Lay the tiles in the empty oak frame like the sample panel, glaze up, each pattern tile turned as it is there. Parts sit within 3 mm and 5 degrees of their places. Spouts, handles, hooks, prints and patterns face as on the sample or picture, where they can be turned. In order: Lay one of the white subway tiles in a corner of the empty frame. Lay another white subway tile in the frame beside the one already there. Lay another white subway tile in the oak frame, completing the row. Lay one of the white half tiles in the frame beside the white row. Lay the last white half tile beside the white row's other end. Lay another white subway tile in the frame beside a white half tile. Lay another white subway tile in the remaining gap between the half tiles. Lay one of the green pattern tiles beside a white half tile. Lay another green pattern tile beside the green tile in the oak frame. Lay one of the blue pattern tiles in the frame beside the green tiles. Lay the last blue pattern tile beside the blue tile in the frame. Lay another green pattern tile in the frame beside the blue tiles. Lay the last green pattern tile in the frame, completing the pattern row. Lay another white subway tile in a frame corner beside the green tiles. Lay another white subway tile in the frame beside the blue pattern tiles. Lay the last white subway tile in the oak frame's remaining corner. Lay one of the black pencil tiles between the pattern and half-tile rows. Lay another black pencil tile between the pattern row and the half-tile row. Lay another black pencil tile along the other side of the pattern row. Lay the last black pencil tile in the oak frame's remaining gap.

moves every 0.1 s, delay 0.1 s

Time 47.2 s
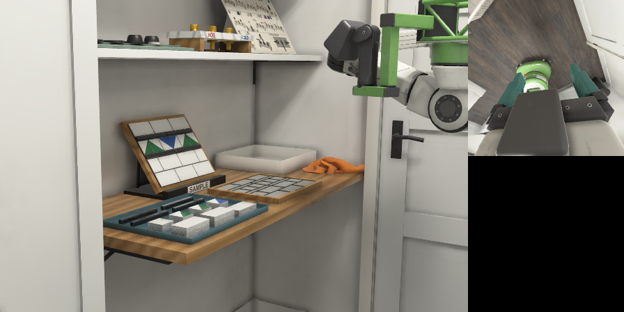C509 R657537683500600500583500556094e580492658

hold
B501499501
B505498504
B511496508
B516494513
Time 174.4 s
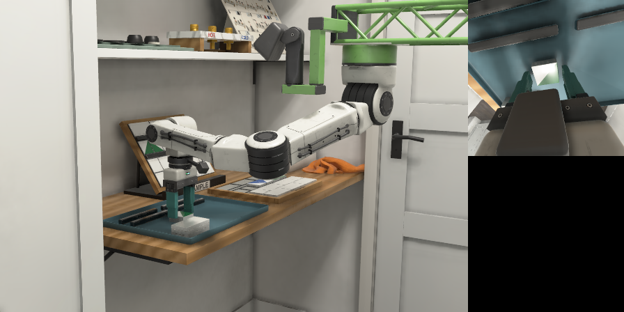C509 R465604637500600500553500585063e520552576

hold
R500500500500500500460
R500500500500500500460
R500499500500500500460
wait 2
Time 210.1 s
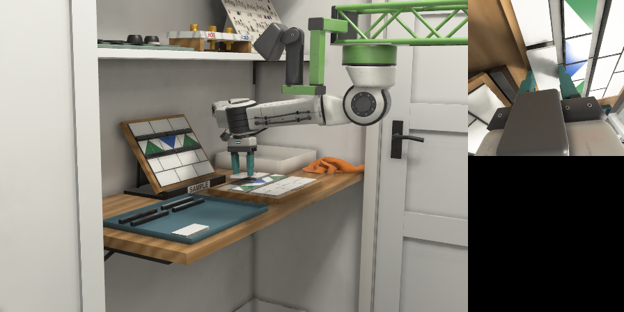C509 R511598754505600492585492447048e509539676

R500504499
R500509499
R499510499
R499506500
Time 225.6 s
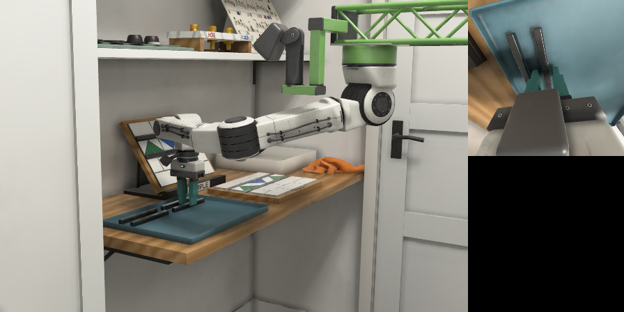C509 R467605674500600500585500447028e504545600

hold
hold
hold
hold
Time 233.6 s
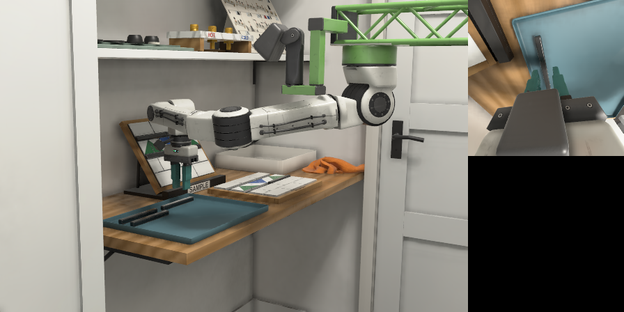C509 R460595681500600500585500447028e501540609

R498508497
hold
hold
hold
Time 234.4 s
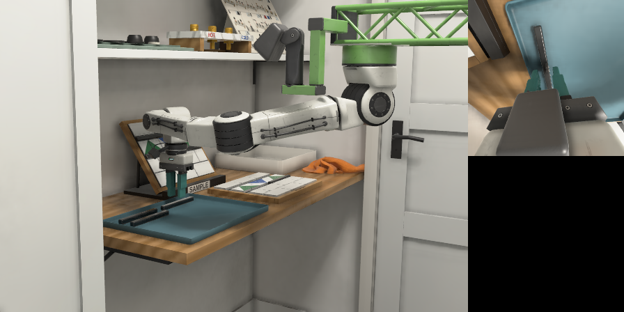C509 R458601679500600500585500447028e501542608

R500510501
R500506500
hold
hold
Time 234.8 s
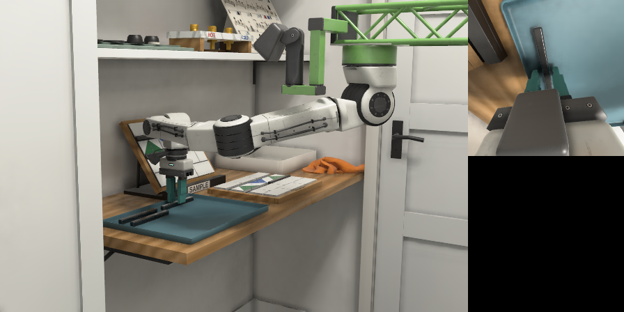C509 R458605680500600500585500447028e501545609

R501500500500500500472
hold
hold
hold
hold
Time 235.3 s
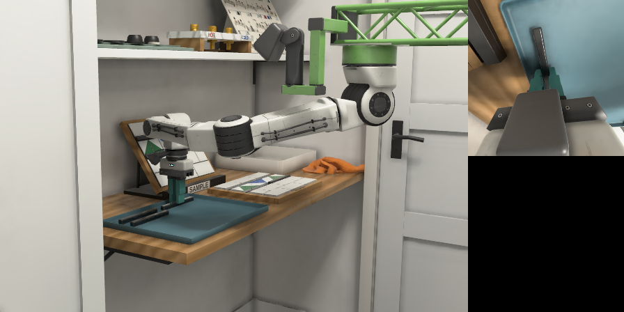C509 R458605680500600500585500447014e502545609

hold
R500498500
R500494500
R501488501e498490500
R509479506
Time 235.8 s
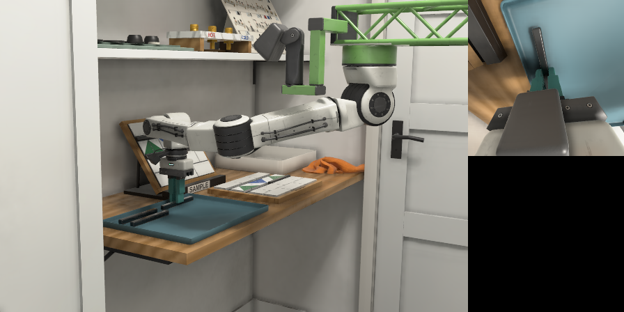C509 R458604680500600500585500447013e501543609

R518474512500500501500
R529478520500500502500
R538486526500500502500
R543492529501501502500e497498511
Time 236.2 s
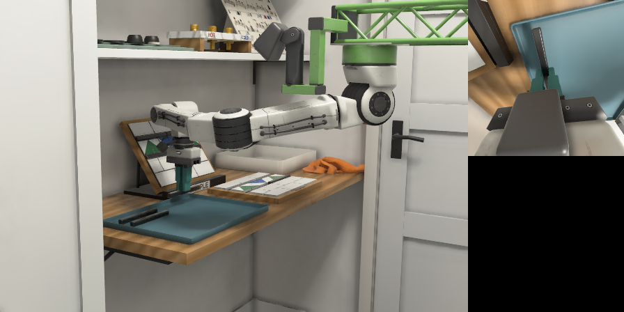C509 R465596684498600500585502447013e501540609

R544496529501500502500
R544499529501500502500
R544500530
R544499530501500502500
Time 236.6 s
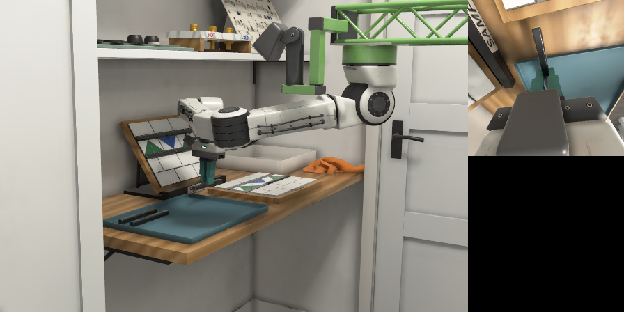C509 R483594696495600501585505447013e500541614

R544499529501500502500e497501528
R544500529501500502500e497499530
R543500529500500502500
R543500529500500502500
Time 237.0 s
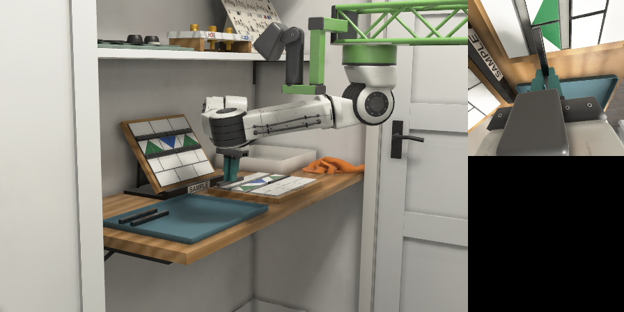C509 R501594709492600502585508447013e498541625

R540500527501501502500
R534501523
R527502517501500501500
R516504511
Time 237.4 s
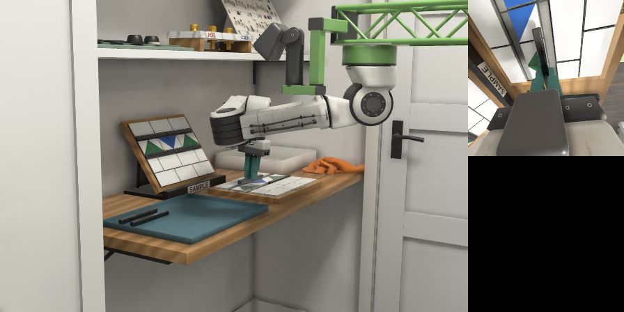C509 R519594721489599503584511447013e499543642

R507505505
R502504501
hold
hold
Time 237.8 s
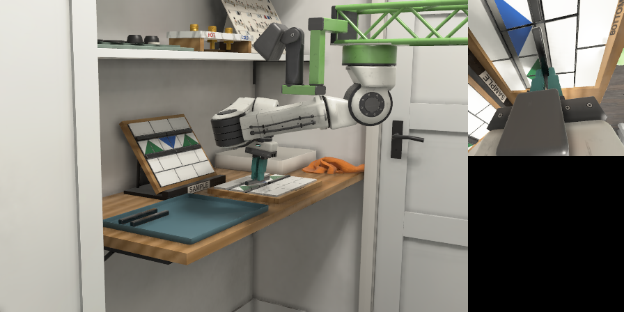C509 R522596723489599503584511447013e499544644

hold
R500506500e500499500
R500513500
R499512500
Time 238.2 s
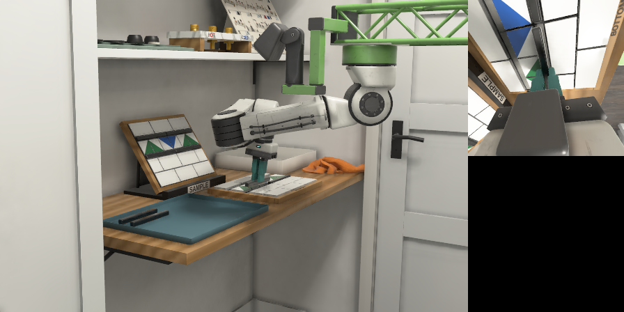C509 R522598723488599503584512447013e499545643

R500508500
R502503501
R504501502
R503501502499500497500
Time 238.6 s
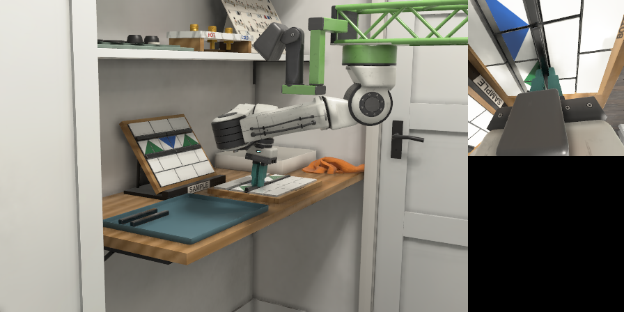C509 R522601723489599503584511447013e500546643

R501502501498500493500
R500503501498500491500
R499503500498500493500
R499502500499500496500
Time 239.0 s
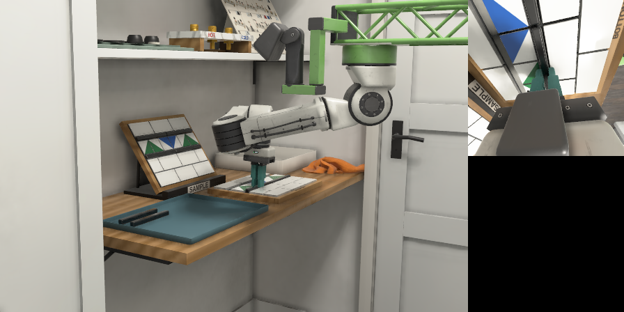C509 R522602723498600501585502447013e500548644

hold
hold
R500500500500500500510
R500500500500500500507
hold
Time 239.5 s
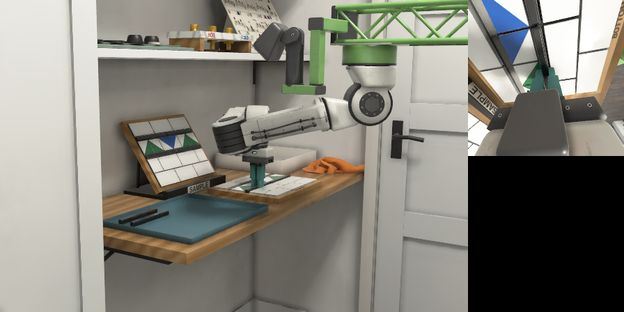C509 R522602723500600500585500447015e500549643

hold
R501499500
R501494500
R499487498500500500505
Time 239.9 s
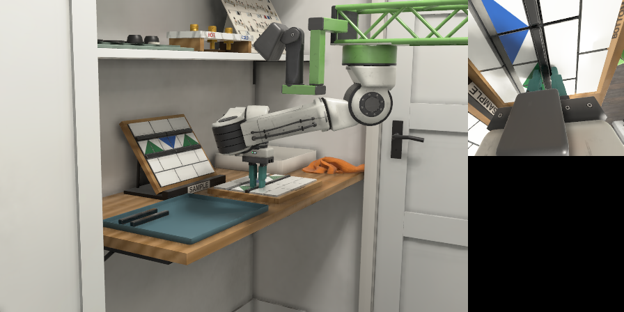C509 R522601723500600500585500447021e500548644

R490482489
R480481478
R470485467e495488462
R465491462
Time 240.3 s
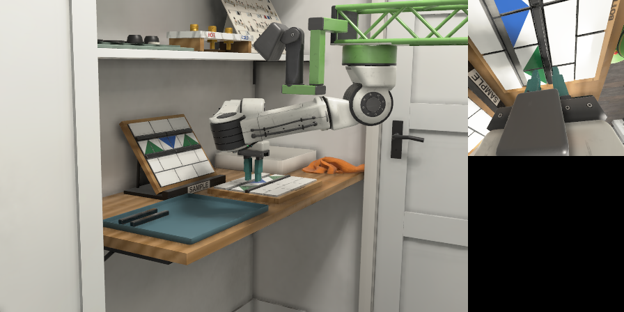C509 R517595717500600500585500447028e499546639

R463496459
R463499459
R463500458
R463500458e507496458
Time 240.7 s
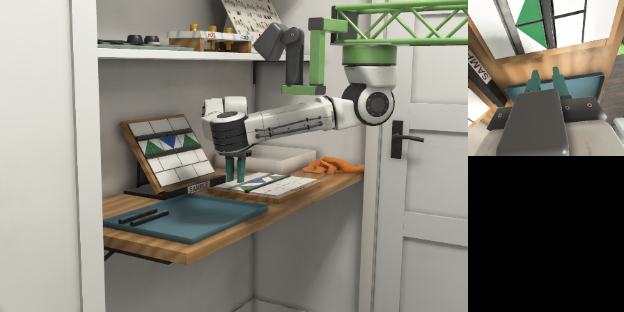C509 R500594698500600500585500447028e500544616

R463500459e508495461
R463500459e509495465
R463500459e509496470
R463499458e510495470
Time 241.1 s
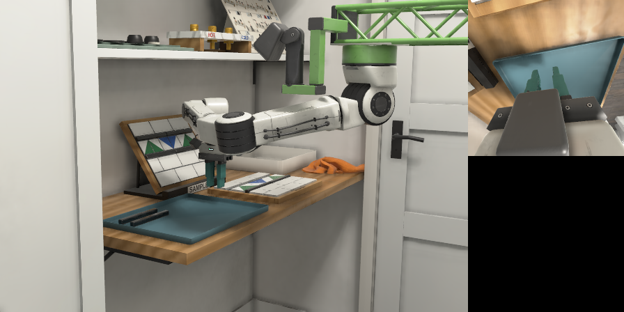C509 R484594681500600500585500447028e503542601

R463499459e510496473
R463499459e509495477
R463500459e508496481
R463500458e507495484
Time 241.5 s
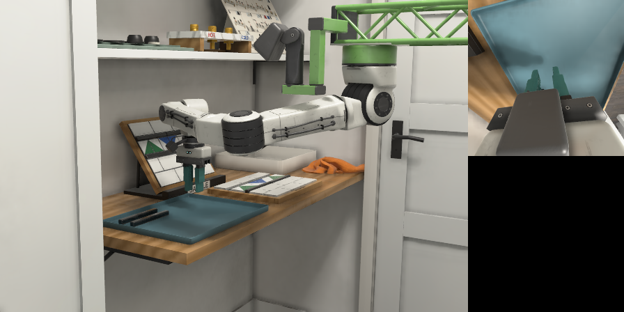C509 R470594666500600500585500447028e506541593

R463500459e506495487
R463500459e505494489
R464501460
R465501462
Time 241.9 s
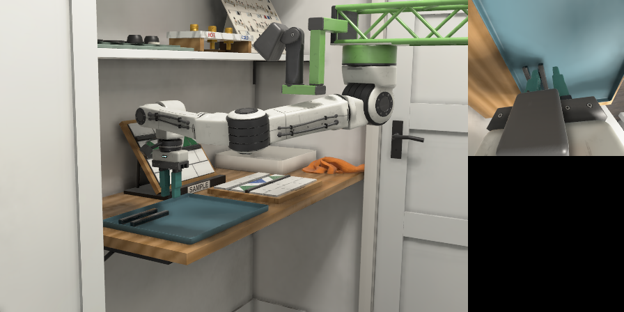C509 R453594647500600500585500447028e509538586

R470504468
R477506474
R487508485
R495508494
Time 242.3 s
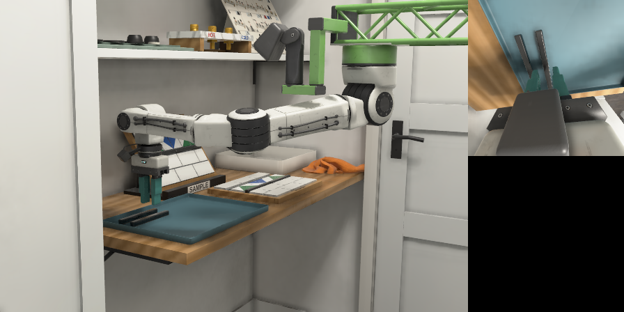C509 R443596636500600500585500447028e509539586

R499506500
hold
hold
hold
R501506500
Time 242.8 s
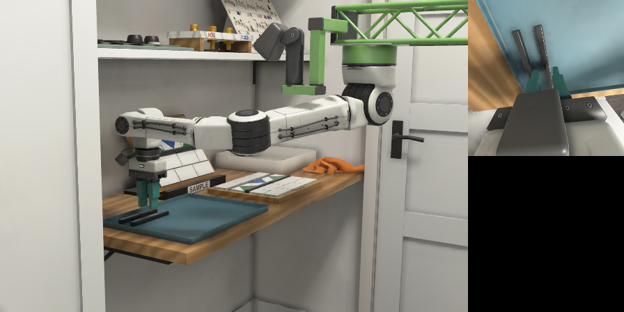C509 R443598636500600500585500447028e509540587

R501512501500499500500
R501515501
R501513501
R501510500
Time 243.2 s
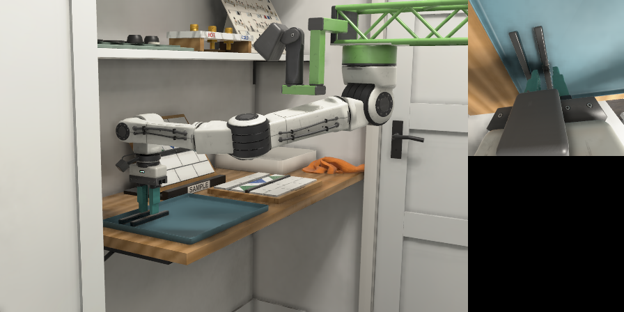C509 R443603636500600500585500448028e510542587

R500506500
hold
hold
R500500500500500500472
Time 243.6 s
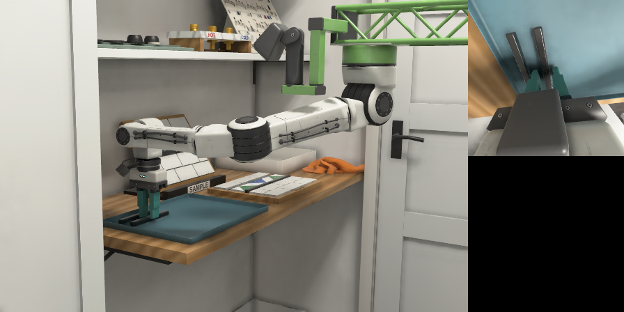C509 R443605636500600500585500448028e510544587

hold
hold
hold
hold
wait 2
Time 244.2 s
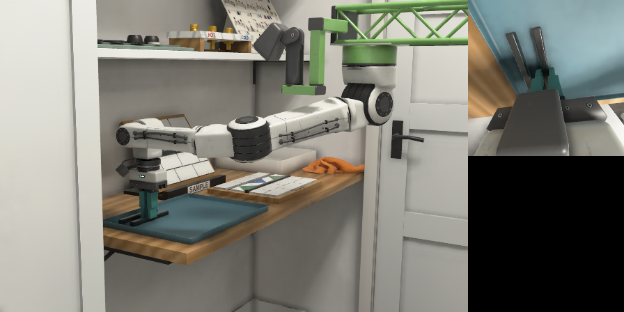C509 R443605636500600500585500448013e510544587

hold
R500498500
R500493500e499493499
R502486502
R507478510
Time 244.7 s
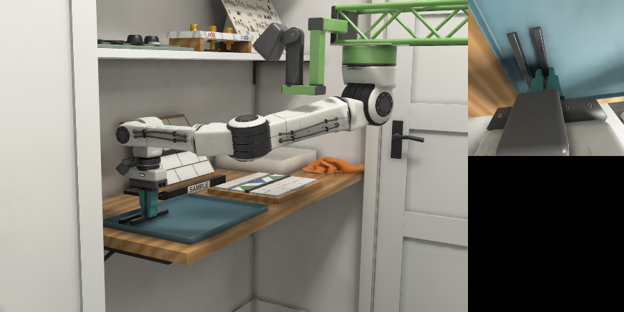C509 R443603636500600500585500448013e510543587

R515474522
R522478534500500501500
R528486542e495496508
R531494547501500501500e494499511
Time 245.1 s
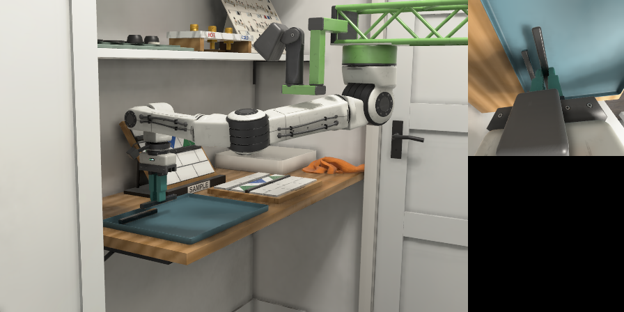C509 R452594649499600500585501448013e508539588

R531498547501500501500e493501514
R531500547e492504518
R531500547500501501500e491504521
R531500547e490504525
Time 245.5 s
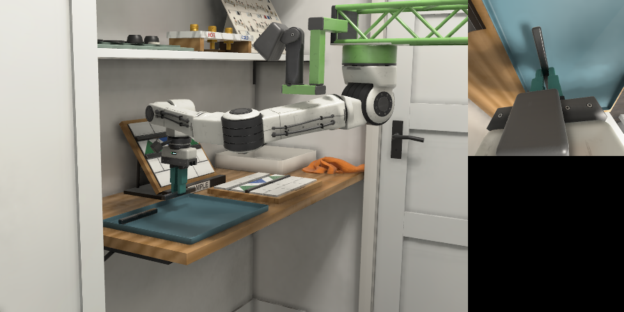C509 R463594666497600501585503448013e506539593

R532499547501500501500e490503527
R532499548e490502530
R531499547501500501500e490500533
R531500547
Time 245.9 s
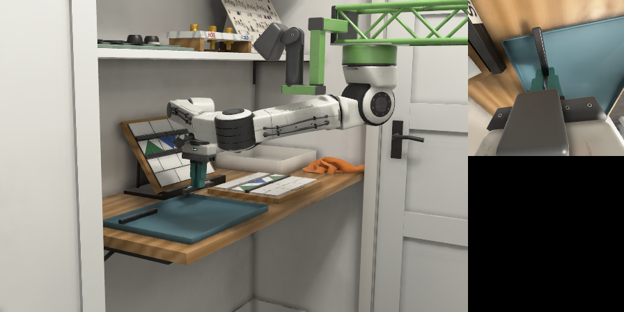C509 R476594686496600501585504448013e502540604

R531499547501500501500
R531500547501500501500
R531499547
R531499547501500501500e496497545
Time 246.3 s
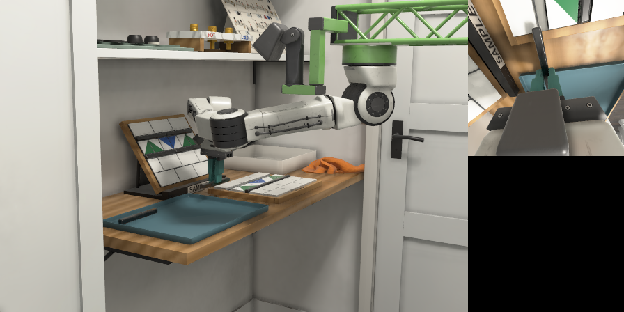C509 R489594705494600502585506447013e499542620

R531499547501500502500
R531500547
R531499547500501501500
R531499547500501501500
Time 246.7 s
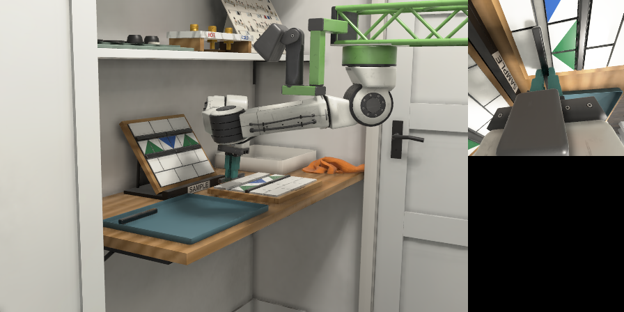C509 R502594725493600502585508447013e498541639

R531499547501500502500e510497550
R532500547e512495548
R531500547501500501500e515495548
R530500546501500501500e518497548
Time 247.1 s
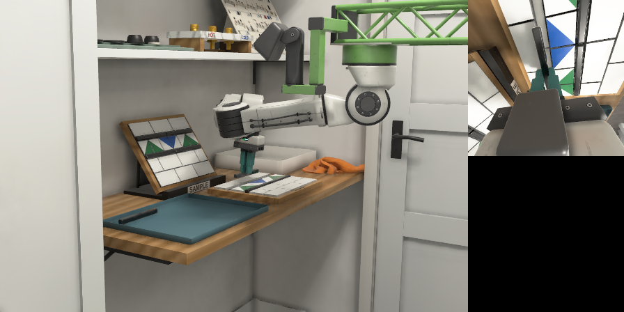C509 R516594747491600503584509447013e504540665

R529499544e520497545
R525501538501500501500e519497538
R520502530
R512504518
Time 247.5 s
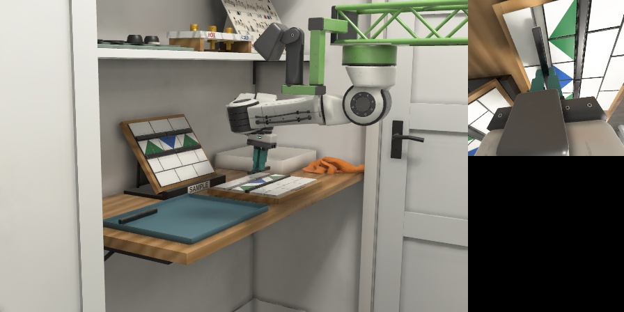C509 R527594763489599503584511447013e512539681

R506506508
hold
hold
R500499500500500501500
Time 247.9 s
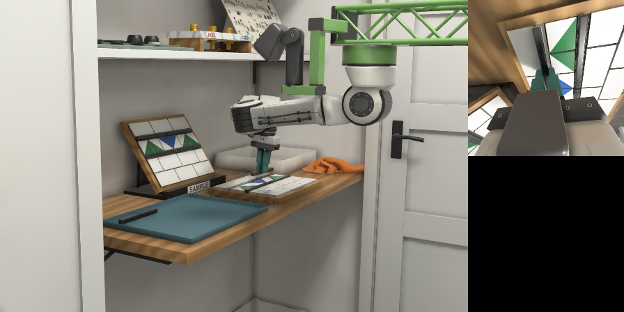C509 R528596765490599504584511447013e513540683

hold
R500500500
R500504499
R500510499
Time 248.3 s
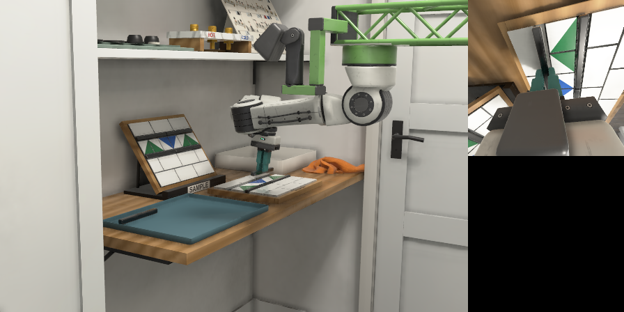C509 R528596765489599504584512447013e513539683

R500512499
R500510499
R501506500
R503502502
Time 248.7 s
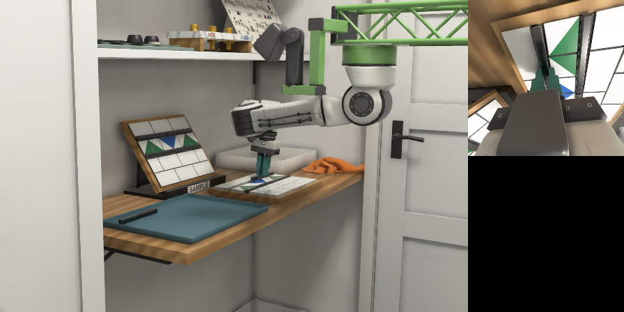C509 R528601764489599504584512447013e513542682

R503501502499500498500
R502501501498500495500
R500503501498500493500
R500502501498500492500
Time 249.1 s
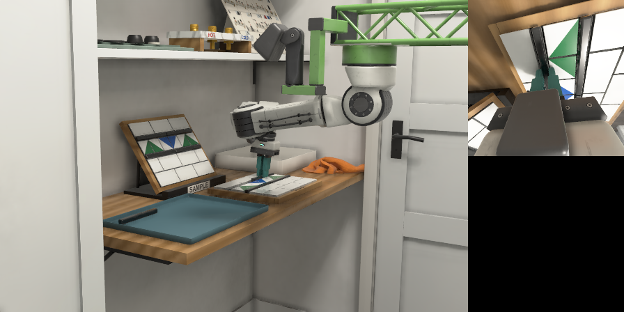C509 R529602765494600501585505447013e514543683

R500502500498500494500
R500501500
hold
hold
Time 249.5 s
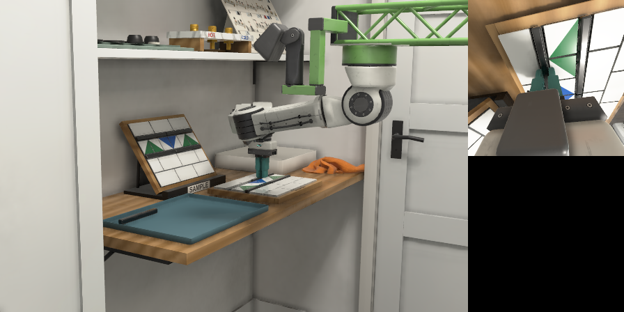C509 R528602765500600500585500447013e515544684

R500500500500500500510
R500500500500500500507
hold
hold
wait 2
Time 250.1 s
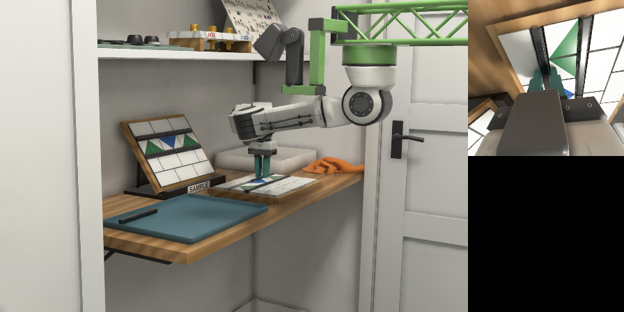C509 R528602765500600500585500447020e515544684

R500497500
R500490500
R495484493500500500508
R486480481e486490481
R476482469e479490468
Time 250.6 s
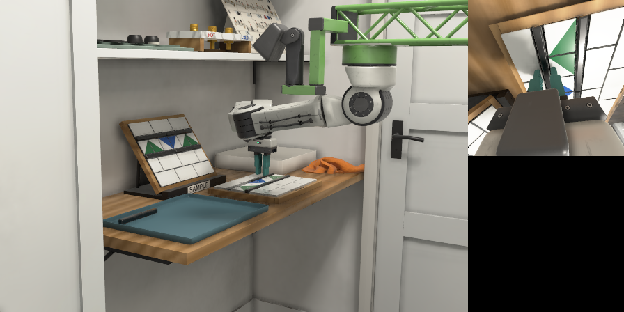C509 R528599764500600500585500447020e514543683

R470488460
R467496455
R466498454
R466499455
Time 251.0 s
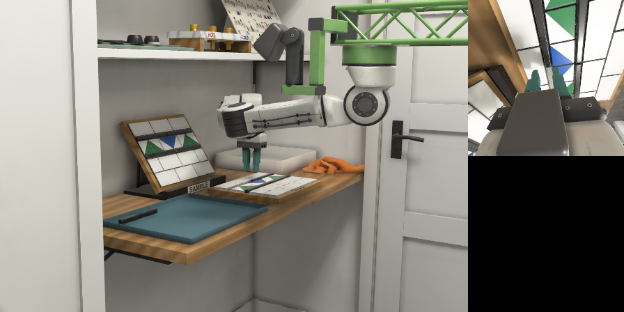C509 R516594749500600500585500447028e505541667

R466500455e487499454
R466500454
R466500454
R466500455
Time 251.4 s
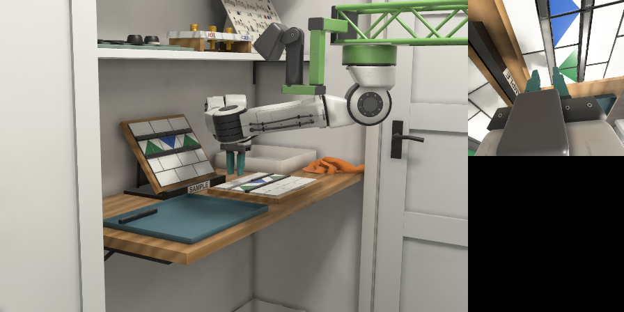C509 R502594730500600500585500447028e500542648

R466499455e497499457
R466499455e499498458
R466499454e501498459
R466500455e502497463
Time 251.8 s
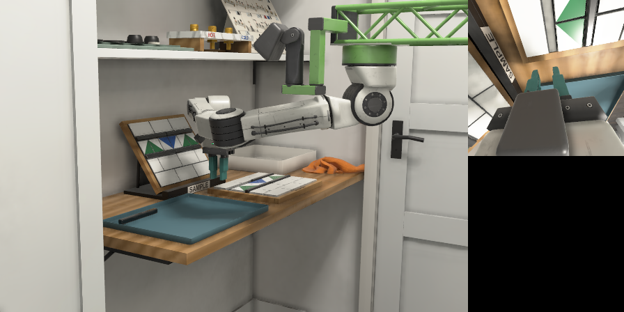C509 R486594709500600500585500447028e498542626

R466500455e504497463
R466500455500499500500e505497466
R466499454
R466500454
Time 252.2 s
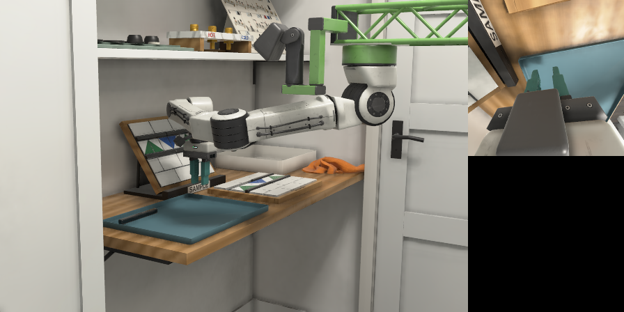C509 R472594690500600500585500448028e500541611

R466500455
R466500455
R466499455e505492480
R466499455
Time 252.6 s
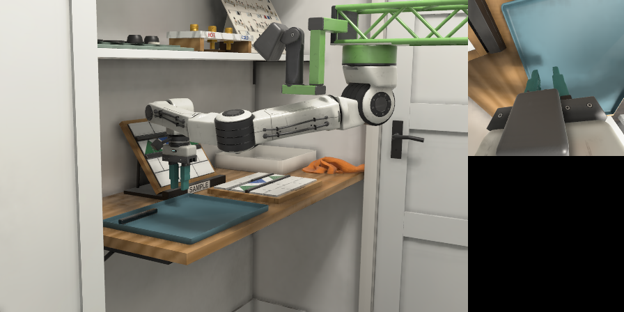C509 R459594674500600500585500448028e502541603

R466499455
R467500455
R467501456
R470503461
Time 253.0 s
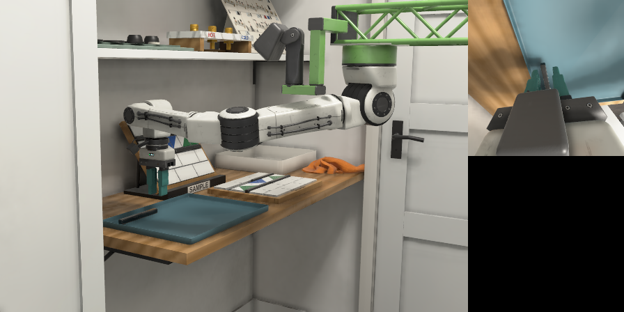C509 R445594655500600500585500448028e504539597

R475506467e500496499
R483507477
R492508488
R498508497
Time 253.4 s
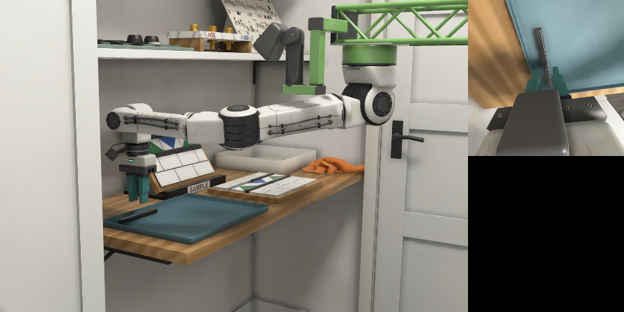C509 R435596641500600500585500448028e504538597

hold
hold
hold
R501506503
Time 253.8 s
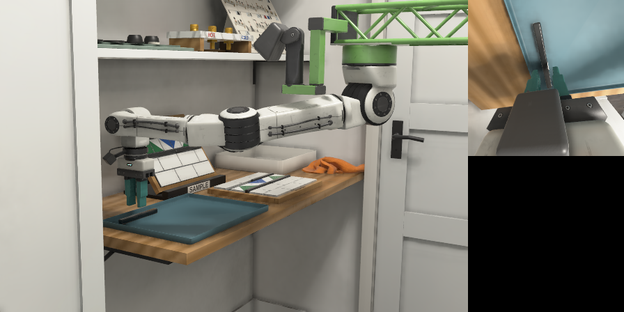C509 R434598640500600500585500448028e504539597

R501512505
R501515505
R501513503
R501510501
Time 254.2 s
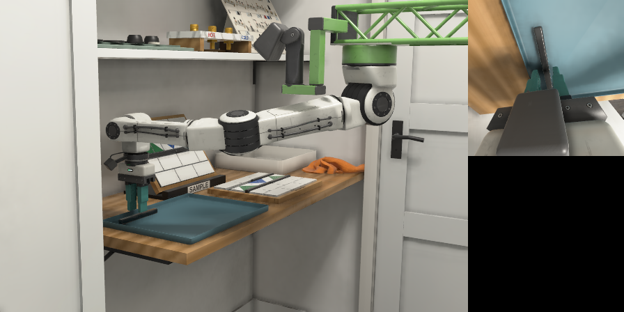C509 R434603642500600500585500448028e504541598

R500506500500501500500
R500502500
hold
hold
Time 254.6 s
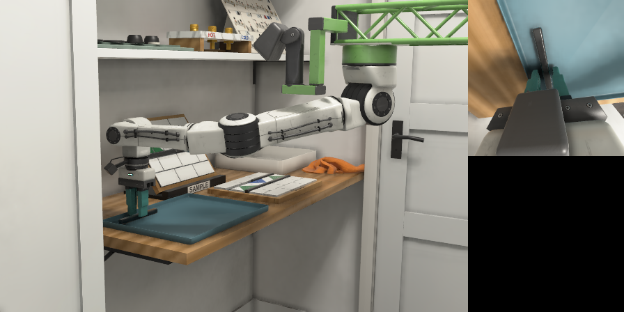C509 R434605642500600500585500447028e505543598

R500499500500500500472
hold
hold
hold
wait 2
